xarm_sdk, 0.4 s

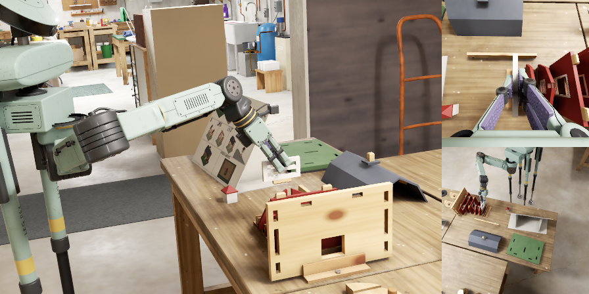R 783 49 174, 53 21 -82, 37 -93 1, 8. Base. Camera 808 -1385 614, -12 96 -26, 99 11 -7
arm.set_servo_cartesian([782.8, 49.4, 174.3, 179.5, -34.7, 22.0])
arm.set_gripper_position(57)
base.move(0.0, 0.0, 0.0)

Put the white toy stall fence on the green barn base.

arm.set_servo_cartesian([782.9, 49.5, 174.4, 179.4, -34.7, 22.1])
arm.set_gripper_position(0)
base.move(36.7, 19.5, 0.0)
